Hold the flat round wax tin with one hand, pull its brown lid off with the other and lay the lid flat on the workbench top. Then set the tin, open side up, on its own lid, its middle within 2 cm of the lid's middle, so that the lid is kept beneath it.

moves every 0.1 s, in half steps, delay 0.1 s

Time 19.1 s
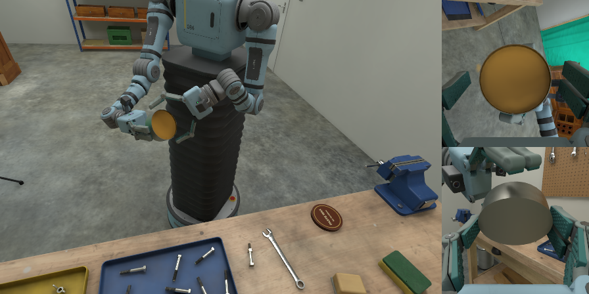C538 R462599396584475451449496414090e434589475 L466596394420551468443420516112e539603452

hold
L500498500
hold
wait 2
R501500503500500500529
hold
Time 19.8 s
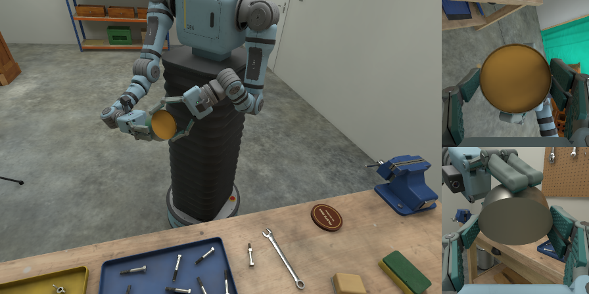C538 R462599396584475451448496414090e434589475 L466596394420551468443420516091e538603452

hold
hold
hold
hold
R497500501 L511502496499498497500
R491502505 L526508488501496494500
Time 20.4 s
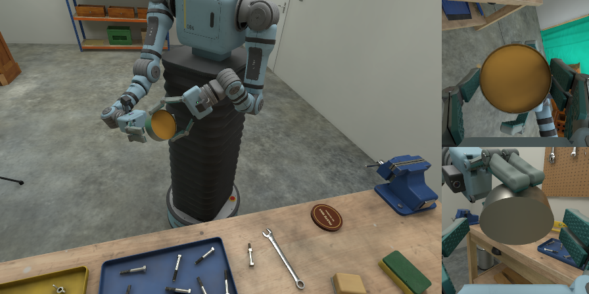C538 R462599396584475451449496414119e434589475 L466596394420551468443420516091e538603452

R484504510 L550516480499492488500
R478506514 L574522472499486484500
R471508517 L591528465499482479500
R467510522 L600532460498480477500
R465510521 L603532459496478476500
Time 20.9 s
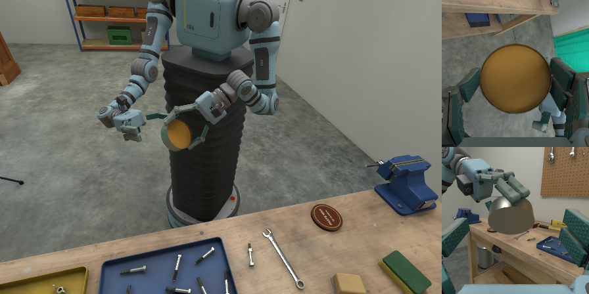C538 R457601398583475451448496414119e431589477 L481601388429559461433427510091e555600447

R469508518 L606532461497478474500
R475506514 L604532462499480475500
R483504512 L604532462499478475500
R490502506 L605532463499478475500
L607532464499478475500
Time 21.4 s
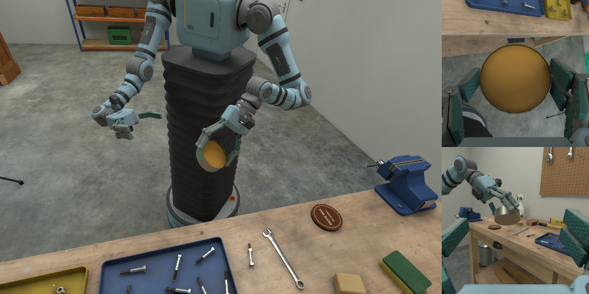C538 R450603403583475451448496414119e426589478 L508609377451571450418443498091e580587443

R501500503 L610530463499480475500
L610528463499480475500
L609526465499480475500
L608524466499480475500
L612524468499480475500
